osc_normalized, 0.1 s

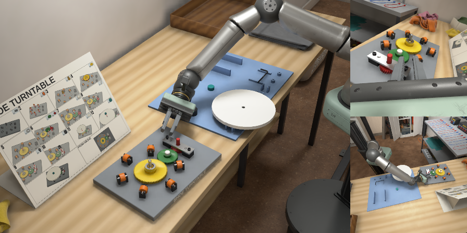R 717 -180 75, 73 64 -24, 68 -66 31, 17. Base. Camera 1254 827 1003, -39 -69 -61, -87 50 -1

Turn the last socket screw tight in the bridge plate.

[0.001, 0.002, 0.000, -0.167, -0.054, 0.056, 0.68, 0.000, 0.000, 0.000]
